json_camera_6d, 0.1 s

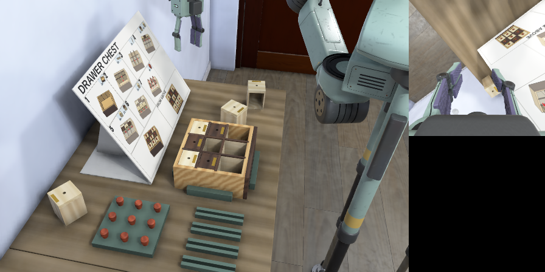R -53 -288 1191, -3 81 59, -74 37 -55, 61. Base. Camera 720, 0 -76 -65
{"arm": {"position": [-0.053, -0.288, 1.191], "rotation": [0.666, 0.456, -0.590, -0.745, 0.371, -0.555], "gripper": 0.061}, "base": [0.000, 0.000, 0.000]}

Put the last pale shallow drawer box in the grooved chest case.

{"arm": {"position": [-0.073, -0.309, 1.230], "rotation": [0.279, 0.567, -0.775, -0.960, 0.141, -0.242], "gripper": 0.061}, "base": [0.000, 0.000, 0.000]}
